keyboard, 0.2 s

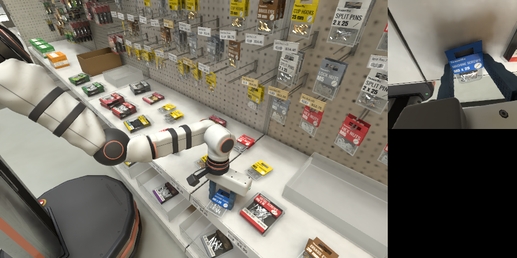R 34 567 401, -9 99 -13, 81 -1 -58, 55. Camera 582, -3 60 80, 100 5 0

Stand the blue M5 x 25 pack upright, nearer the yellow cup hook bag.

> d5 r21 w7 i5 e1 l4 x9
